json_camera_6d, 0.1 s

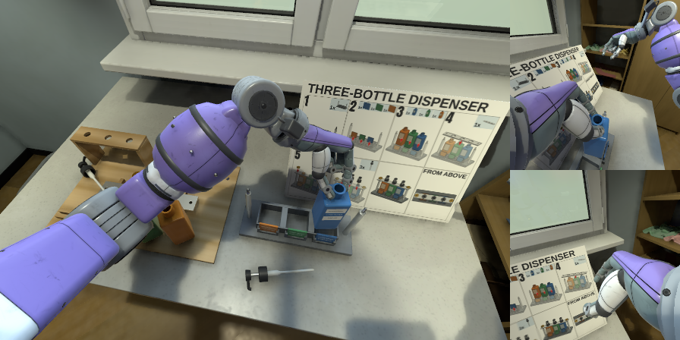R 465 0 406, -42 7 90, 74 -55 39, 31, tips 15 15 124, 15 78 125, 6 43 74, -10 40 66. L 155 34 438, 28 89 36, -88 39 -28, 9, tips 15 -29 124, 15 -61 125, 7 -45 63, -10 -43 56. Base. Head 3 54. Camera 572, 0 -58 -81
{"right": {"position": [0.465, 0.000, 0.406], "rotation": [-0.526, -0.831, -0.180, 0.737, -0.551, 0.390], "gripper": 0.031, "thumb": [0.015, 0.015, 0.124], "index": [0.015, 0.078, 0.125], "middle": [0.006, 0.043, 0.074], "ring": [-0.010, 0.040, 0.066]}, "left": {"position": [0.155, 0.034, 0.438], "rotation": [0.385, 0.243, -0.890, -0.880, 0.386, -0.275], "gripper": 0.009, "thumb": [0.015, -0.029, 0.124], "index": [0.015, -0.061, 0.125], "middle": [0.007, -0.045, 0.063], "ring": [-0.010, -0.043, 0.056]}, "base": [0.000, 0.000, 0.000], "head": [0.051, 0.948]}

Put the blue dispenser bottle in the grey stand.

{"right": {"position": [0.465, 0.000, 0.405], "rotation": [-0.526, -0.831, -0.181, 0.737, -0.552, 0.391], "gripper": 0.030, "thumb": [0.015, 0.015, 0.124], "index": [0.015, 0.078, 0.125], "middle": [0.006, 0.043, 0.074], "ring": [-0.010, 0.040, 0.066]}, "left": {"position": [0.164, 0.037, 0.435], "rotation": [0.320, 0.268, -0.909, -0.918, 0.323, -0.229], "gripper": 0.000, "thumb": [0.016, -0.041, 0.120], "index": [0.017, -0.050, 0.122], "middle": [0.007, -0.045, 0.063], "ring": [-0.010, -0.042, 0.056]}, "base": [0.000, 0.000, 0.000], "head": [0.049, 0.946]}
